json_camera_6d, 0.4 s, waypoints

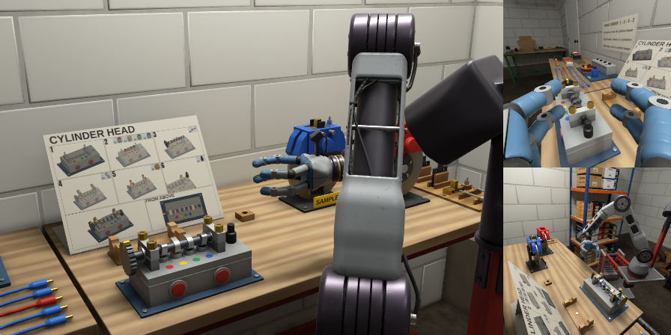R 24 20 1169, -98 10 -16, -18 -29 94, 59, tips 19 -38 147, 18 37 147, -18 38 147, -18 -38 147. Base. Camera 591, -1 -95 -30
{"arm": {"position": [0.024, 0.020, 1.169], "rotation": [-0.050, -0.950, -0.307, -0.184, -0.293, 0.938], "gripper": 0.059, "thumb": [0.019, -0.038, 0.147], "index": [0.018, 0.037, 0.147], "middle": [-0.018, 0.038, 0.147], "ring": [-0.018, -0.038, 0.147]}, "base": [0.000, 0.000, 0.000]}

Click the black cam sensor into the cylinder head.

{"done": true}
